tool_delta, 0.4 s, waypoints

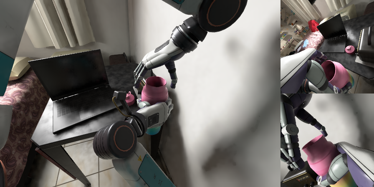R 47 286 305, -2 38 93, 100 0 2, 80, tips 15 4 123, 21 102 117, 4 97 123, -13 99 119, -28 102 98. L 48 206 301, 4 100 -1, 97 -4 -24, 93, tips 15 9 122, 21 -103 119, 4 -104 123, -12 -102 120, -28 -99 100. Camera 1170, 0 64 77, 100 0 0

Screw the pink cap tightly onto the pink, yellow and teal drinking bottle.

R500500500500500500485t500540492i500492502m500482500r501494501 L501499499t500501500i500499500m500499500r500497500l500498499
